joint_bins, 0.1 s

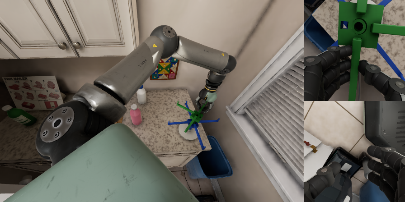R joints 12 29 -122 49 4 -17 26, 60 -327 558, -1 0 -100, 0 100 0, 40, tips 0 -30 145, 23 28 146, 0 28 146, -23 28 146. L joints 107 14 -124 72 -64 30 63, 621 108 1147, -7 -9 -99, -7 99 -9, 6, tips 0 13 144, 23 -11 146, 0 -10 147, -23 -10 146. Torso joints 939. Base. Head 45 48. Camera 111 54 1664, 47 47 -74, 70 -71 0

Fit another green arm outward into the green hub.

128 128 128 128 128 128 128 81 128 128 128 128 128 128 128 128 128 128 128 128 127 128 129 128 128 127 131 0 128 128 128 128 128 128 128 128 128 128 128 128 128 128 128 128 128 128
